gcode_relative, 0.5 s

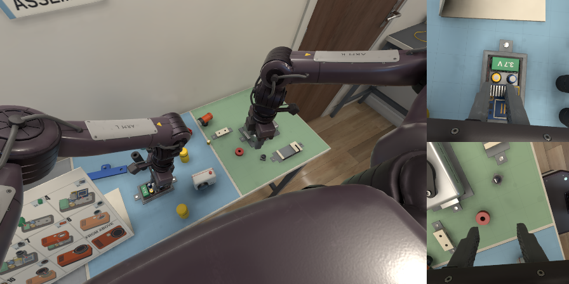R 389 -326 157, -1 0 -100, -97 26 1, 50. L 427 52 59, -2 41 -91, 100 5 0, 19. Base. Camera 119 -33 717, 49 -23 -84, -43 -90 0

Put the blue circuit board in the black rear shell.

T2 G91 G1 X-1.0 Y-0.8 Z-10.0 A0.0 B0.0 C0.0 S9.1
